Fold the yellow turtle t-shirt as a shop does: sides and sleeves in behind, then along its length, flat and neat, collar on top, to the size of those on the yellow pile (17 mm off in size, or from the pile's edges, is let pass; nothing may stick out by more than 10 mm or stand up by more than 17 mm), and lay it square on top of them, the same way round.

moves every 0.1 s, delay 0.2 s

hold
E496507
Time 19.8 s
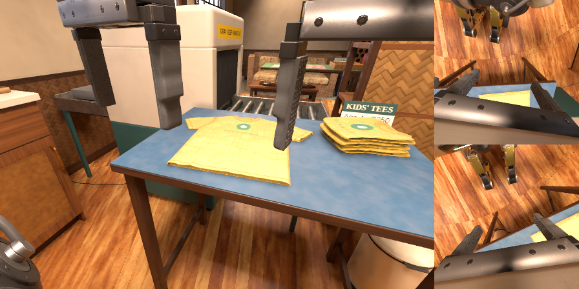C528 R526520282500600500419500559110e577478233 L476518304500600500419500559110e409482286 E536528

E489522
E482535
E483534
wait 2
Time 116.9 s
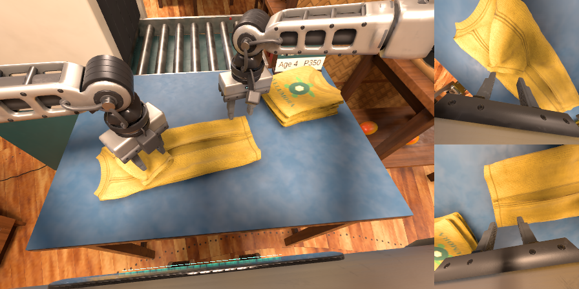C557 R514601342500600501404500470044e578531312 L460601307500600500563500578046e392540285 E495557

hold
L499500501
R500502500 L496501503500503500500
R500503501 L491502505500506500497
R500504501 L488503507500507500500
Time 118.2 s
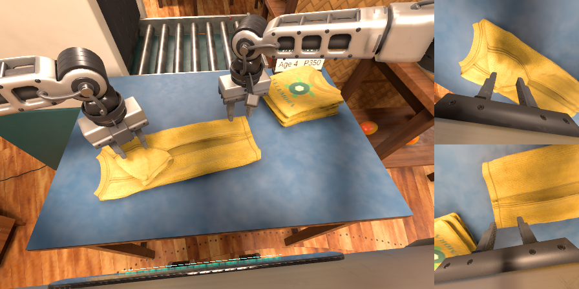C557 R514605343500600500404500471044e577532313 L447604315500600500583500556040e386538279 E495557

R500506501 L482504510500511500500
R500505501 L484503509501510500500
R500504501 L485503508501510500500
R500504501 L487503507500509500500
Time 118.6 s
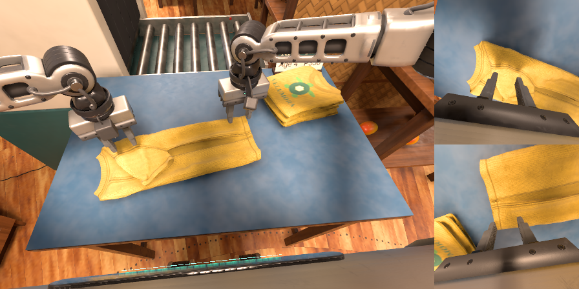C557 R514608343500600500404500471044e576534313 L439605319500600500591500541038e384537275 E495557

R500505500 L490504506500506500500
R500510500 L494511503500503500500e500500500
R500515500 L498519501
R500516500 L500520501
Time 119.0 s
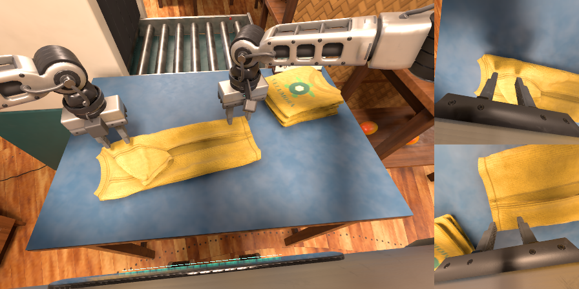C557 R513610343500600500404500470044e576535313 L434607322500600500595500530038e382537274 E495557

R500515500 L500518500
R500511501 L500513500
R499507502 L500509501
R499503504 L499504503500500500497
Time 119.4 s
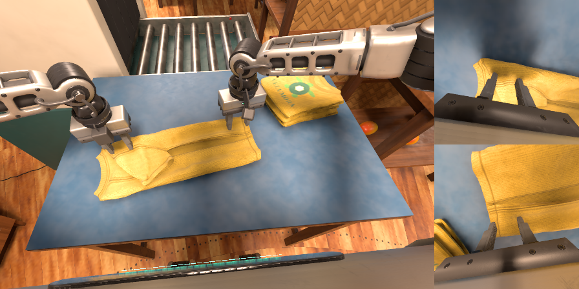C557 R513617344500600500404500471044e575539313 L434616322500600500595500530038e383540274 E495557

R498501506 L499502505500500500496
R498500507 L499501506500500500508
R497500508 L498500505
R498499508 L498499505
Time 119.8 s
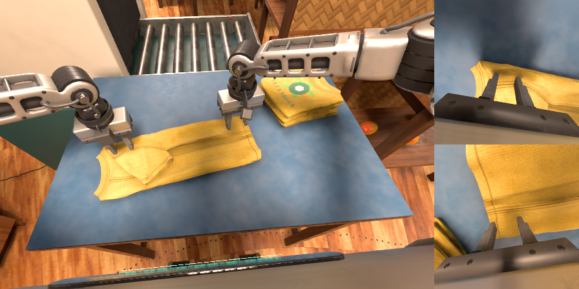C557 R513617346500600500404500471044e573539313 L434617323500600500595500530035e384541275 E495557

R498498507 L498498505
R499494504 L499494503
R499489502 L500489501
R501483497 L501483497
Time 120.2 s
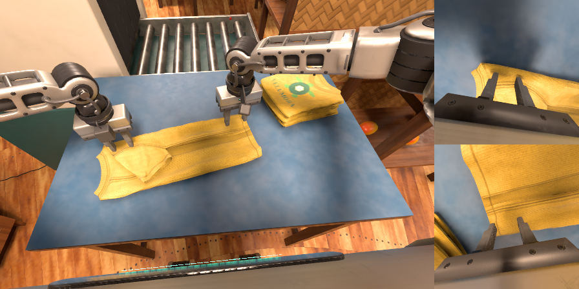C557 R512617349500600500404500470044e571539313 L433617325500600500595500530036e385541276 E495557

R502480491500500500516 L502479492
R501481481e510487499 L504480480
R499485472500500500524e511489498 L506485470
R498493466e512492497 L508493464
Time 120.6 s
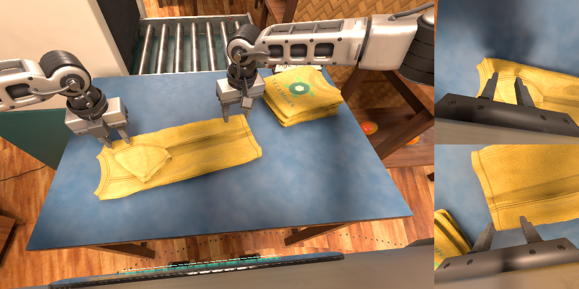C557 R512610346500600501404500471060e573536313 L433609323500600500595500530036e383538274 E495557

R499501464499500500517 L510501462
R499507467 L510508466
R499512471 L509512473
R499516478 L506516483
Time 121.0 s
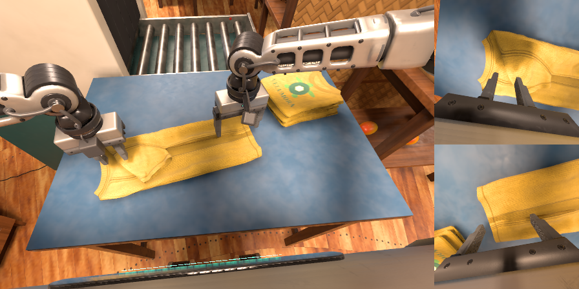C557 R512608332500600500404500470096e578533312 L437607308500600500595500530036e379537268 E495557

R500517487 L503519490
R500515494 L501517495
R500512498500500500503 L500513499
R500509499 L501508499
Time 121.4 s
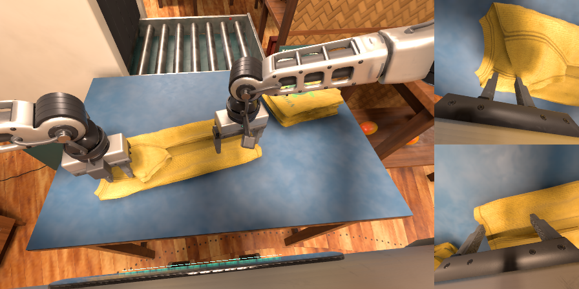C557 R512614324500600500404500471096e579536312 L439614301500600500595500530036e379540266 E495557

R501506498 L501505498
R502503496 L501503496e500498501
R502501494 L502501494
R502500492 L503499493
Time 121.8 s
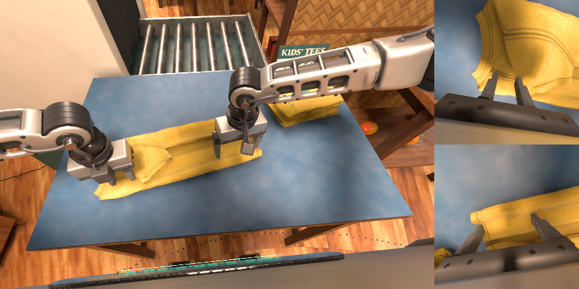C557 R512617323500600500404500471099e579538311 L440617300500600500595500530036e379542267 E495557

R502500492 L502500492
R503500493 L502500492
R503498493 L502499493
R502493495 L501494496
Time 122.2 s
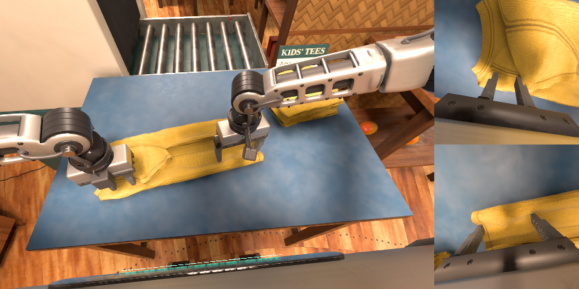C557 R513617320500600500404500470099e580538311 L441617297500600500595500530036e379541266 E495557

R501488498500500500490 L500488498
R502481500 L500480500
R503475501500500500488 L500475502
R506472502 L499472504
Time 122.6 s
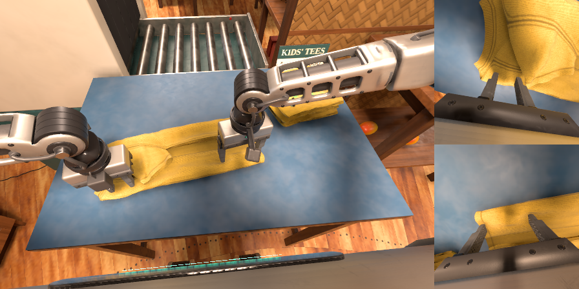C557 R514614318500600500404500471089e582537310 L441614295500600500595500530036e378540265 E495557

R507473503 L499474504
R505483502 L499483503
hold
hold
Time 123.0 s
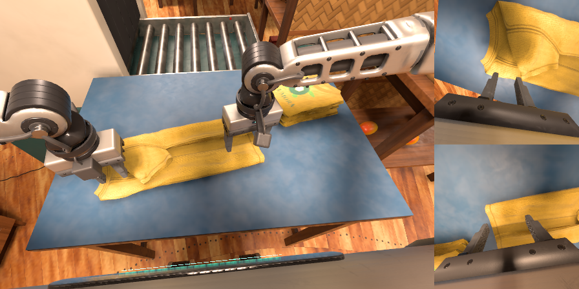C557 R516602319500600500404500471077e585531310 L441603297500600500595500530036e377536265 E495557

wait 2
B500500499
B500500489
B500500472
R501500500 L501500500 B500500457
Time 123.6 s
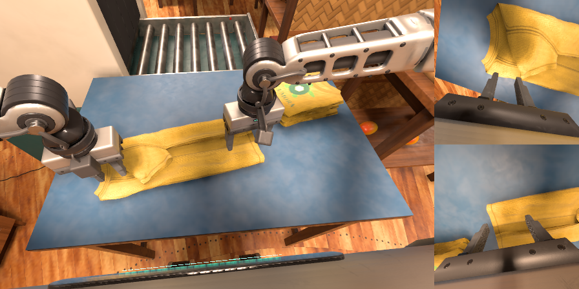C557 R516602319500600500404500471077e586530309 L440602297500600500595500530036e377536266 E495557

B500500454
B500500463
L500500500 B500500481
L499500500
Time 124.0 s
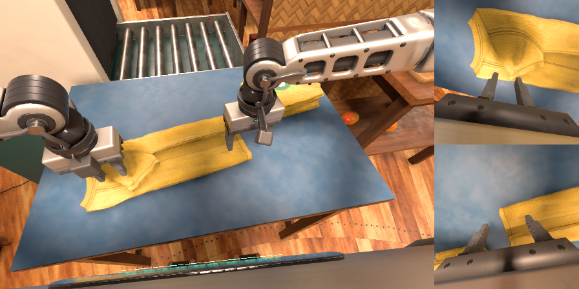C557 R516602319500600500404500471077e586530309 L441602297500600500595500530036e377536265 E495557

R499500500
hold
hold
hold
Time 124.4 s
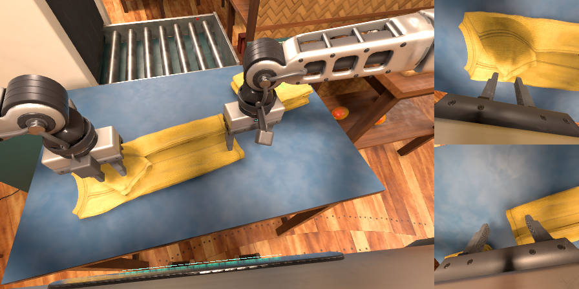C557 R516602319500600500404500471077e586530309 L440602297500600500595500530036e377536265 E495557

L502499506
R499501500500499500497 L505498512500499500503
L507497516500498501500
R500501500500499501500 L507497517500498501500
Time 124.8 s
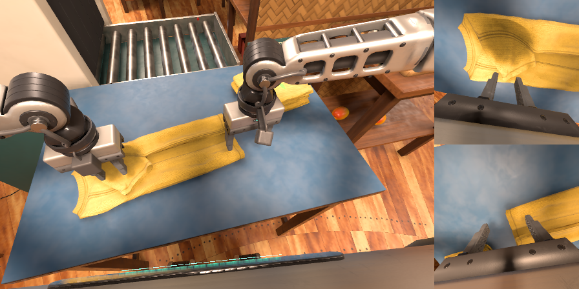C557 R516602319500600500405500470074e586530309 L442602300500600500595500530039e378536267 E495557

R500501500 L508497519500498500500
R499502500500499501497 L509498520500498500500
L511498521500497501500
R499502500499499500500 L512498522500497501503
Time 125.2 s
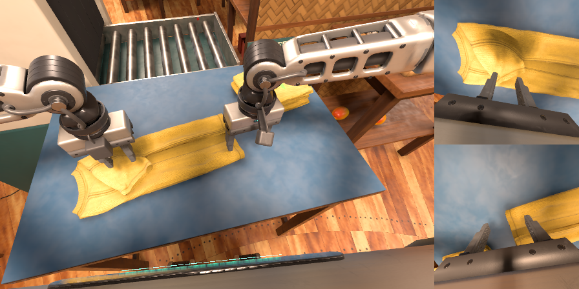C557 R516603319499600500405499469071e586531309 L445601307499600500594501533039e382536274 E495557

R499502500499499500500 L513498522500498501500
R499502500500498501495 L514498523500498501500
L515499523500497500500
R500502499500499501500 L516499522500497500504
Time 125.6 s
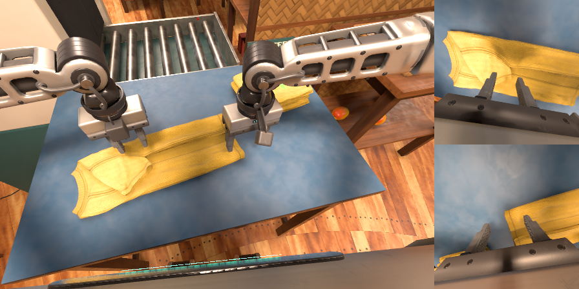C557 R515604319499600499405499468066e586531309 L450600316498600499593502536042e387537280 E495557

R499502499499499501500 L516499521500497501500
R499502500499498500495 L517499521500497501500
R499502500 L518500521500497501500
R499502500500499501500 L519500520
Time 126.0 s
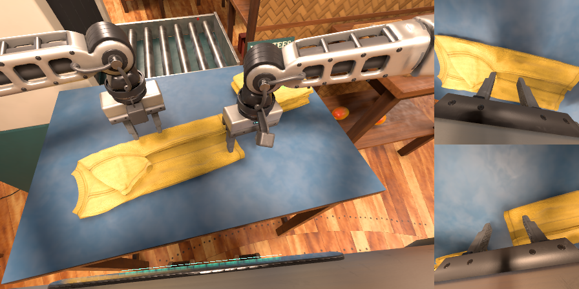C557 R515604319497600499406497465061e586532309 L457599326497600498591503541046e398538290 E495557

R499502500500499501500 L520501519
R499502500500498501496 L521502518500500500500
R498502500 L522503518e527498515
R499502500500499501497 L522503517500500501500
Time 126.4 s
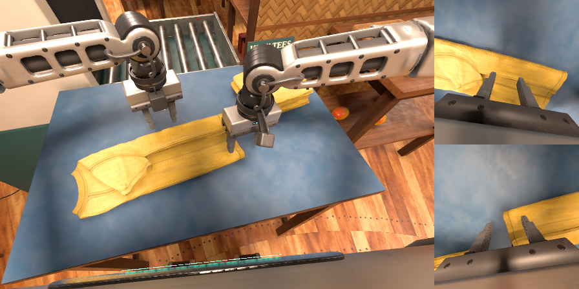C557 R515605319497600499407496464057e586532309 L465600334496600498591504542046e405538295 E495557

R499502500499498501500 L523503516
L523505515
R499501500500499500500 L523506515
R499502499500499501496 L523506513500500501500
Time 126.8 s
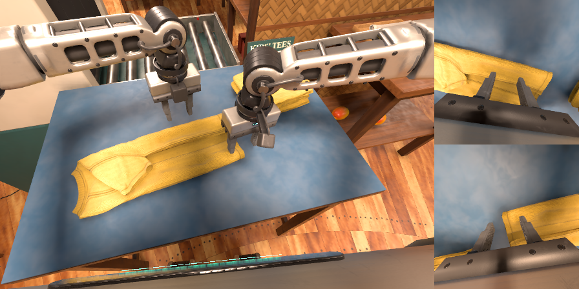C557 R514606319495600498408495461054e586533309 L474601341495600498590505542046e417538301 E495557

R499502499500498501500 L523505512
R499501500 L522505511
R499501500 L521506510
R499502500499499501497 L520506509
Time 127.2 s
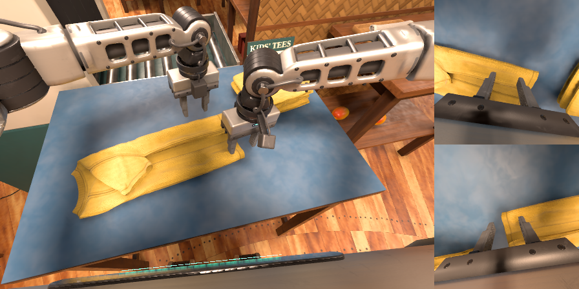C557 R514607319495600498409494459050e586533309 L484604347494600497590506542046e429539304 E495557

L520505508
R499501500 L519505507500500501500
R499501500500499500500 L516505506
L514505505
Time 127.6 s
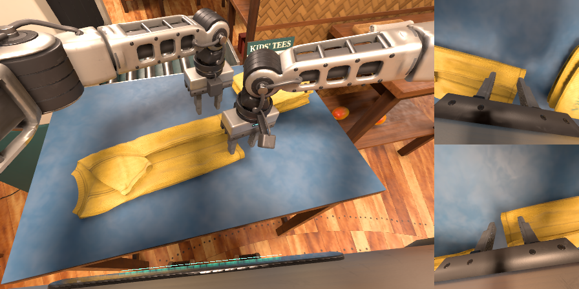C557 R514607319494600497409493458047e586534309 L493606350494600497590506542046e441540305 E495557

L508503503
hold
hold
hold
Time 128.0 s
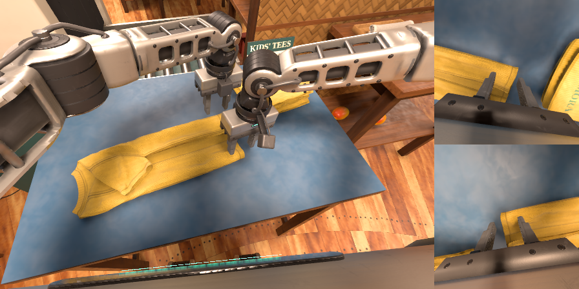C557 R513607319494600497410493458047e585534309 L498608352493600497590507542046e449541305 E495557

hold
R500503500 L501502501
R499506499 L501505501
R499508499 L501508501
R500509500 L501509502
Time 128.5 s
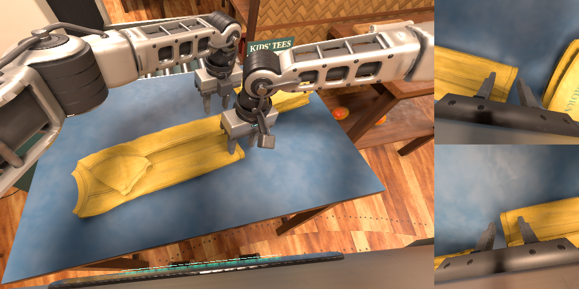C557 R513608319494600497410493458047e585534309 L498608352493600497590507542046e449541305 E495557

R500510500 L501510502
R499511500 L501511501
R499511500 L501511501
R499510500 L501510502
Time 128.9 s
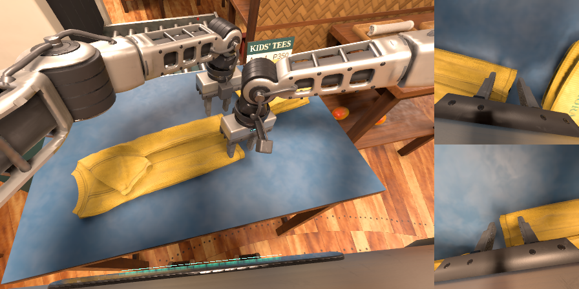C557 R513612319494600497410493458047e585536309 L498611353493600497590507542046e452543304 E495557

R500508500501500501500 L501508502
R500506499 L501506501
R500504499500500500500 L501503501
hold
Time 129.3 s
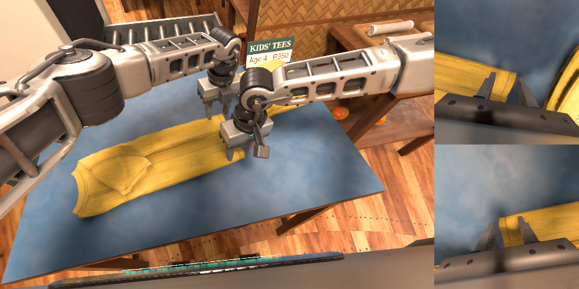C557 R513616319493600497410493458047e584538309 L499616353493600497590507542046e454545303 E495557

hold
L500500500
hold
R500501500 L499502500
L499503500
R500502500 L500504500
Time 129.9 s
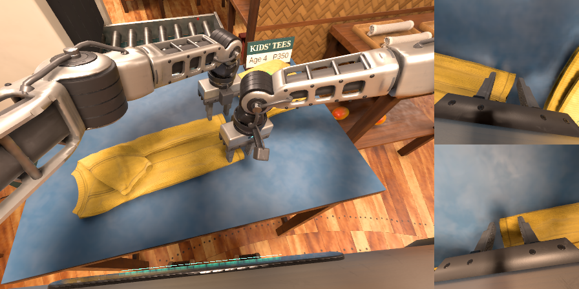C557 R513617318493600497410493458047e584539309 L499617354493600497590507542046e455546303 E495557

L500504500
R500502500 L500503500
L500503500
R500502500 L500503499
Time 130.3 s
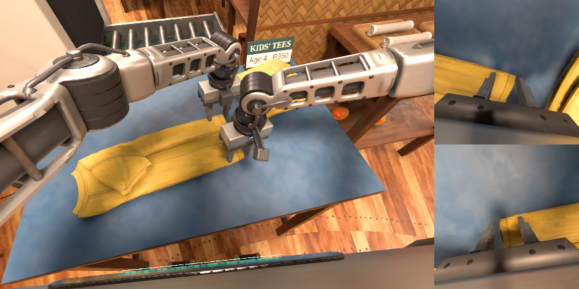C557 R513617318493600497410493458047e584539309 L499618354493600497590507542046e456546303 E495557

L500504500
R500502500 L500504500
L500505500
R500502500
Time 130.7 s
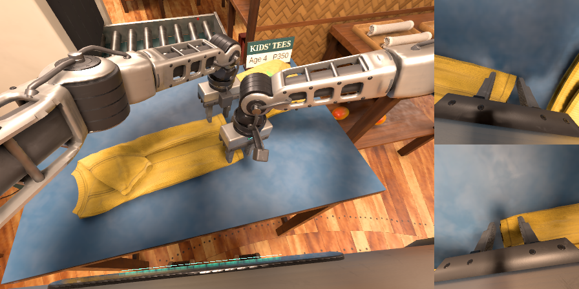C557 R513618318493600497410493458047e584540309 L499619354493600497590507542046e456547303 E495557

R500502500500500500495 L499504500499500500497
R499502500 L499503499
R498501500500500500495 L498503499500499500496
R498501499 L497503499
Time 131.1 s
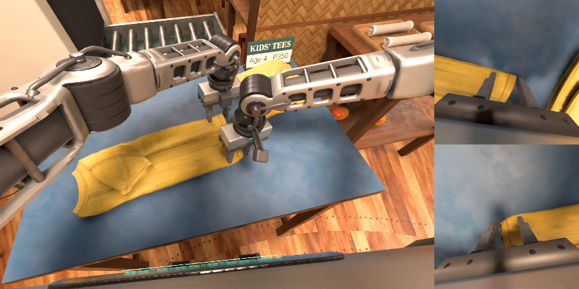C557 R512619318493600498410493458043e584540309 L499619354494600497590507542043e456547303 E495557

R498502499500500500496 L497503499500500500495
R498502499 L497503499
R498502499500500500496 L497503499500500500496
R498502499 L497503499
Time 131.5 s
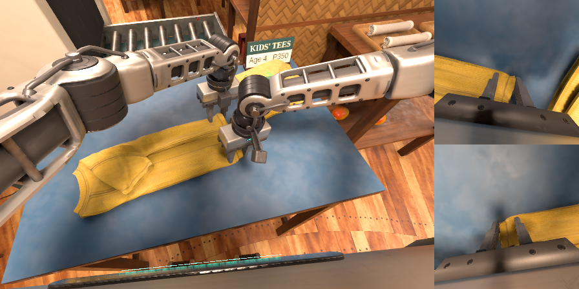C557 R512619318493600498410493458033e583540309 L498619353494600497590507543034e455547303 E495557

R498502499499500499496 L497503499500500500496
R498503499 L497503499
R498503499500500500496 L497503499500500500497
R498502498500500500500 L496503499
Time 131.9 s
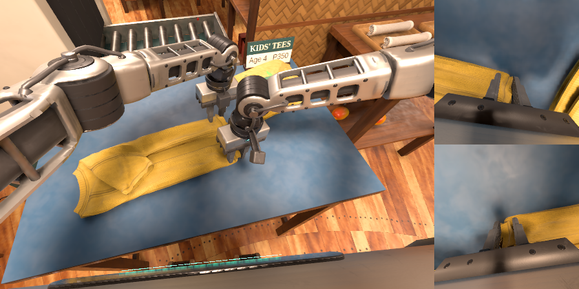C557 R511619318493600498410493458025e582540310 L497619353494600497590507542025e453547303 E495557

R498502498500500499496 L497504499500500500495
R497503498 L496503499
R498503499499500500496 L496504499500500500496
R498503499
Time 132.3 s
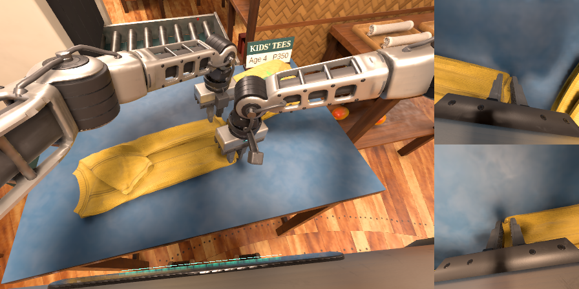C557 R510619317493600498410493458017e581540310 L496619353494600497590507542018e452547303 E495557

R499503499499500500496 L497504499500499500496
R498503499 L496504499
R498503499500500499495 L496504499500500500495
R498503498500500499495 L496504499500500500495
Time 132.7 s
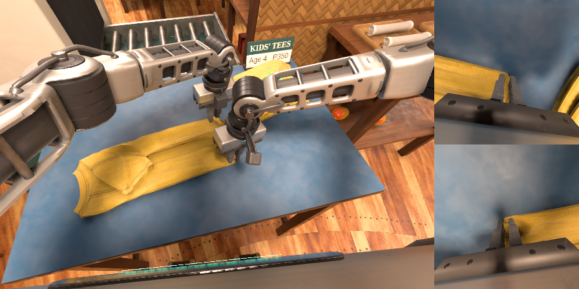C557 R509619317493600497410492457010e581541310 L495619352494600497590507543010e450547304 E495557

R498503498 L496504499
hold
hold
R500502499499500500490 L498504500500500500490
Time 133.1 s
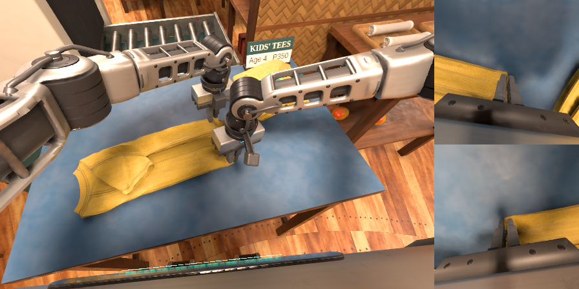C557 R508619317493600498410493457006e580541311 L494619352494600497590506543005e448547304 E495557

R500503499
hold
hold
hold
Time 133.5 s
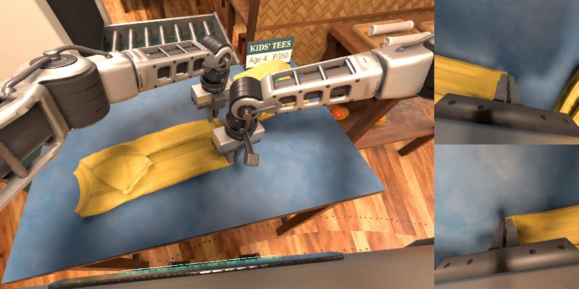C557 R508619316493600498410493458004e580541311 L494619352494600497590506543005e448547304 E495557

hold
R500498500 L498498500499500501500
R500493500499500499500 L498493500
R499488500 L499488500
R498486499500500499500 L499485499
R497484499501500499500 L497484499501500499500
R496483499 L496483499
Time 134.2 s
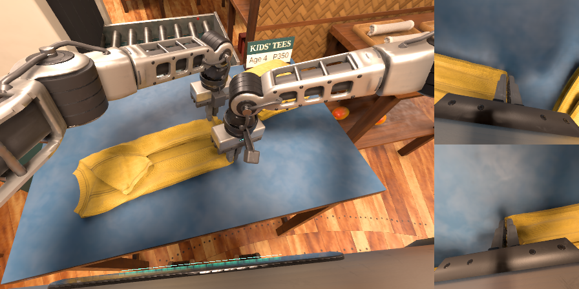C557 R508616316494600497410493458004e580539311 L494616351493600496590508542005e447545304 E495557

R496482498500500499500 L495482499500500499500
R495481497500500499500 L495481498500500499500
R493480497 L493481497
R491480497501500499500 L492480496501500499500
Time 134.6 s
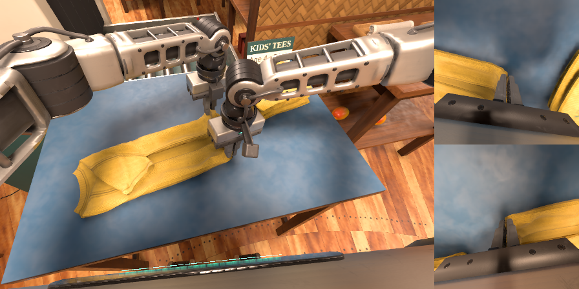C557 R506608315495600497410495458004e578535312 L492608351495600497590506542005e441541305 E495557

R490481496501500498500 L490480496
R488480495 L488480495500500499500
R487481494500500499500 L487481494500500498500
R486481494500500499500 L486481494
